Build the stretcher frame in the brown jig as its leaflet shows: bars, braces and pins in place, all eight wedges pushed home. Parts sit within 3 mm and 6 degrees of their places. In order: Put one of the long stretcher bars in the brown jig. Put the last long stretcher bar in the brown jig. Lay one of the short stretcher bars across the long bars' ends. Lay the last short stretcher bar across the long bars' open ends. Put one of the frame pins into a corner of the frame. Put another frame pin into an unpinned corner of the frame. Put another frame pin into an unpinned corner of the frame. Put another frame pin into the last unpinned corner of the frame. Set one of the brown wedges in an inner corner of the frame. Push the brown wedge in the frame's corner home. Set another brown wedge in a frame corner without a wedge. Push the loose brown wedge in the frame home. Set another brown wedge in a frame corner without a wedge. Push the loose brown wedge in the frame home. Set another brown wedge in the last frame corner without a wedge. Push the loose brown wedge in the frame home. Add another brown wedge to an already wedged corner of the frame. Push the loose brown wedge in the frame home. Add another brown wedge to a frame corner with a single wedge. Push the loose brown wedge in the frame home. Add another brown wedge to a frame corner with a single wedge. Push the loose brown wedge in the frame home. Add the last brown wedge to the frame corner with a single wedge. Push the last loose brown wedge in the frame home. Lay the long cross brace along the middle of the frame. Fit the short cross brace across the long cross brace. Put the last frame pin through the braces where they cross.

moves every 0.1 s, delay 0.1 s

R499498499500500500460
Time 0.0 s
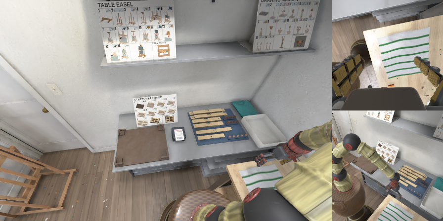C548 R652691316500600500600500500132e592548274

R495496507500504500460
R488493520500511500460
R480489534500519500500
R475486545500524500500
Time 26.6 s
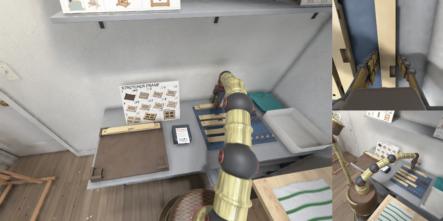C549 R603693438500600500486500599050e576595340

R499498498
R499498498500500500460
R499498498500500500490
R499498499500500500490
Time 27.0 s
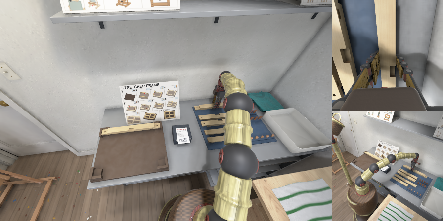C549 R603693438500600500486500599040e576595340

R499498499500500500490
hold
hold
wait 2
R500482498
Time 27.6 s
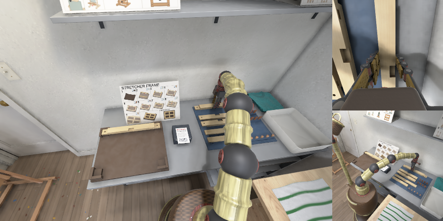C549 R603693439500600500486500599039e576595341

R499466498
R498453498
R493453493
R481454485
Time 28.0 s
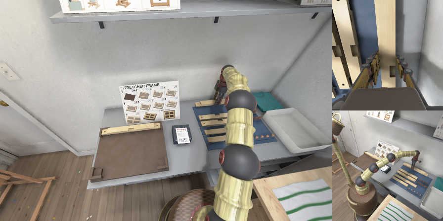C549 R602680438500600500486500599039e575590338

R467457475
R457463466
R452471461
R450481460
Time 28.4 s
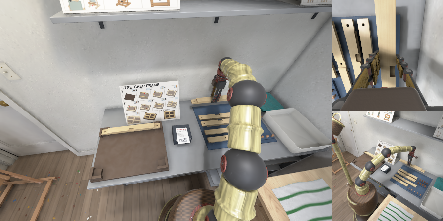C549 R588663426500600501486499599039e568571327

R449488460
R448493459
R448495458
R448497457
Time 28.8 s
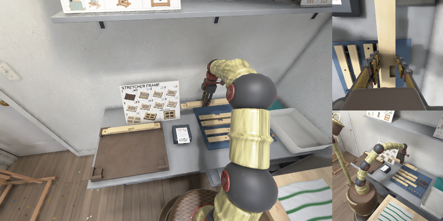C549 R563659407500600501486499599039e554552308

R448498457
R448498458
R448498459
R448498458
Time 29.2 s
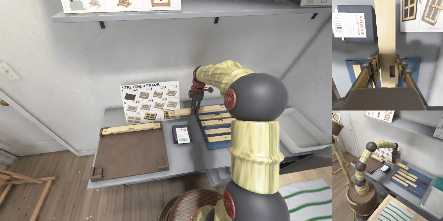C549 R544659392500600501486499599039e548545298

R449499458
R449499458
R449499458
R449498458
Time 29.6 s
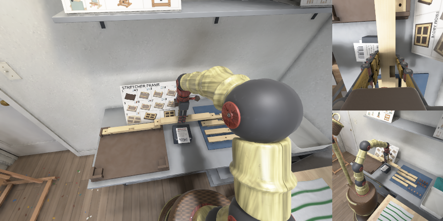C548 R518659372501600501486499599039e540539282

R449498459
R448499459
R448499458499499500500
R449500458
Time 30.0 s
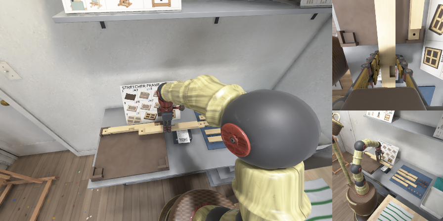C548 R499659356501600501486499599039e536537274

R449502458
R449504458
R449506459
R449509459
